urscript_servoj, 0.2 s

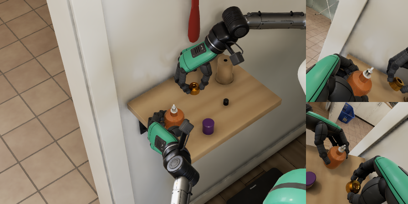R joints 67 53 -57 112 70 -66 8, 505 -136 77, 2 2 -100, 72 69 3, 22, tips 15 23 124, 24 61 125, 6 60 126, -10 42 56, -22 42 51. L joints 49 47 -70 115 -2 -28 135, 503 -40 39, 19 -90 -40, -98 -20 -2, 44, tips 15 -14 124, 21 -72 126, 4 -74 126, -12 -74 122, -27 -88 110. Torso joints 228. Camera -20 659 1083, 43 -51 -74, -80 -59 -6
servoj([1.1715, 0.9223, -0.9912, 1.9504, 1.2251, -1.1577, 0.1434]) # right
rq_move(196) # right
set_thumb([0.015, 0.023, 0.124]) # right
set_index([0.024, 0.061, 0.125]) # right
set_middle([0.006, 0.060, 0.126]) # right
set_ring([-0.010, 0.042, 0.056]) # right
set_little([-0.022, 0.042, 0.051]) # right
servoj([0.8570, 0.8210, -1.2169, 2.0097, -0.0304, -0.4856, 2.3638]) # left
rq_move(137) # left
set_thumb([0.015, -0.014, 0.124]) # left
set_index([0.021, -0.072, 0.126]) # left
set_middle([0.004, -0.074, 0.126]) # left
set_ring([-0.012, -0.074, 0.122]) # left
set_little([-0.027, -0.088, 0.110]) # left
set_torso([0.228])

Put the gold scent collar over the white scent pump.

servoj([1.1995, 0.8768, -0.9816, 1.8897, 1.3518, -1.1809, -0.0638]) # right
rq_move(235) # right
set_thumb([0.017, 0.039, 0.121]) # right
set_index([0.023, 0.054, 0.123]) # right
set_middle([0.006, 0.052, 0.122]) # right
set_ring([-0.011, 0.042, 0.056]) # right
set_little([-0.022, 0.042, 0.050]) # right
servoj([0.8543, 0.8182, -1.2183, 2.0038, -0.0272, -0.4864, 2.3669]) # left
rq_move(176) # left
set_thumb([0.014, -0.043, 0.118]) # left
set_index([0.021, -0.056, 0.122]) # left
set_middle([0.004, -0.063, 0.122]) # left
set_ring([-0.011, -0.068, 0.121]) # left
set_little([-0.032, -0.089, 0.110]) # left
